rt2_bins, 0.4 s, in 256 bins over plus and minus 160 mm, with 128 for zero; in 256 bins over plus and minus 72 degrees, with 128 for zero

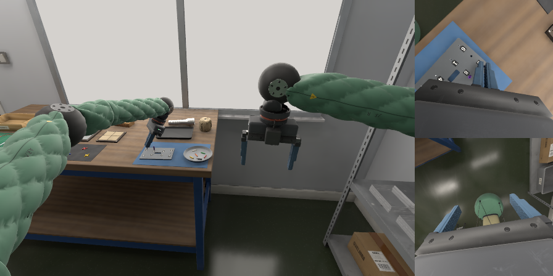R 640 -50 230, 0 0 -100, 0 -100 0, 110. L 984 479 32, -32 39 -86, 78 62 0, 4. Camera 157 18 552, 86 17 -48, 19 -98 0

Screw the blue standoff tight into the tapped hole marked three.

0 128 128 128 128 128 128 0 127 128 128 128 128 76 254
